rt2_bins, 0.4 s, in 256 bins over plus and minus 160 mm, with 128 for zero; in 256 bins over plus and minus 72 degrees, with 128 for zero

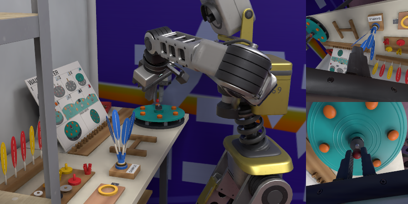R 209 -516 104, 0 0 -100, -85 53 0, 17. L 310 99 291, 6 -57 -82, 77 55 -33, 0. Base. Camera 416 1164 582, -10 -95 -28, -99 11 1

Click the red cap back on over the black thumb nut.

0 126 127 128 128 128 128 255 128 128 128 128 128 128 255 128 128 128
